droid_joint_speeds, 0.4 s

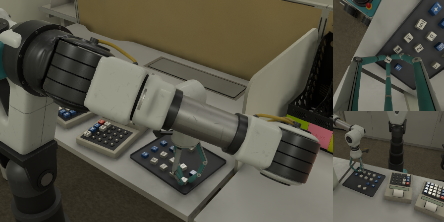R joints 57 60 -92 134 55 -81 74, 373 -202 18, 0 0 -100, 100 7 0, 19, tips 0 -15 199, 14 7 199, -15 8 199. Torso joints 378. Camera -344 -670 821, 67 50 -55, 61 -79 1

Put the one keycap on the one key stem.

[0.10, -0.07, 0.10, 0.14, 0.16, -0.12, 0.09, 0.98, 0.000, 0.000, 0.000, 0.000, 0.000, 0.000, 0.000, 0.000, 0.000, 0.000]
